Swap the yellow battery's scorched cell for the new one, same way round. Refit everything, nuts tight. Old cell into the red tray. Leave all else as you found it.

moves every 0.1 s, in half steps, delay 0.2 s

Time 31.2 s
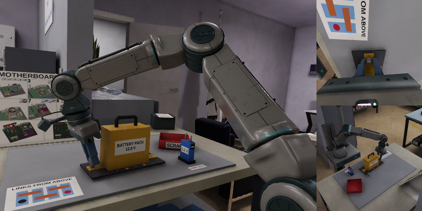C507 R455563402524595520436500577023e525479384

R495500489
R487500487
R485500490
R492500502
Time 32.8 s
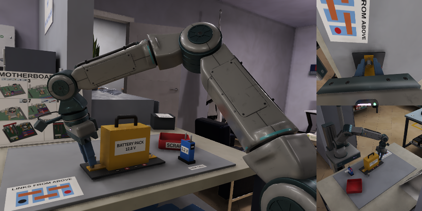C507 R456563403524595519436500577023e525479384

R492500483
R475500476
R473500482
R487500498
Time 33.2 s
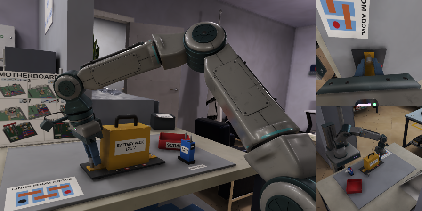C507 R455563401524595520437500577023e525479384

R508500517
R525500524
R527500518
R515500503
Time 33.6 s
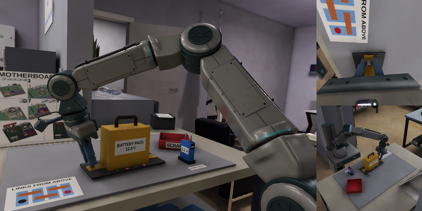C507 R455563402524595519436500577023e525479384

R491500484
R473498475
R473498482
R487500498
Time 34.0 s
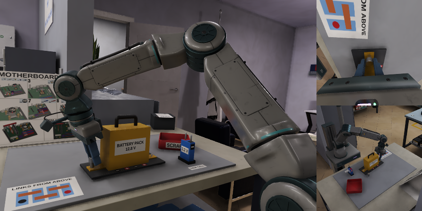C507 R454563401524595520436500577023e524479384

R510500517
R527500525
R527500518
R515500503
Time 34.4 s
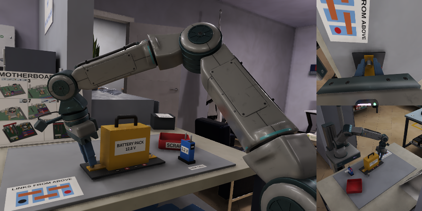C507 R456563403524595519436500577023e525479384

R491500484
R473500475
R473500482
R487500498e490512508
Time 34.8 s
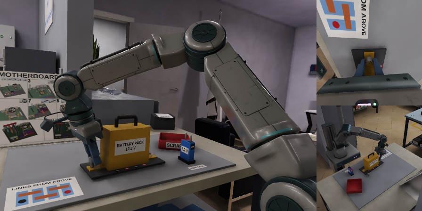C507 R455563401524595520436500577023e524478383

R509500518
R527500525
R525500517
R513500502
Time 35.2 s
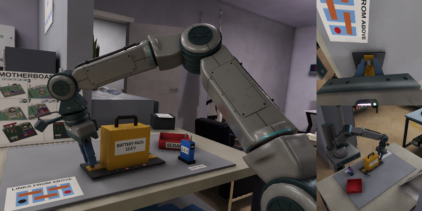C507 R455563402524595519436500577023e525479384

R491500484
R475498476
R473498482
R487500498
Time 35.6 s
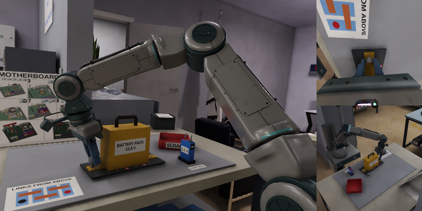C507 R455563401524595520437500577023e524479384

R510500517
R527500525
R525500517
R513500502
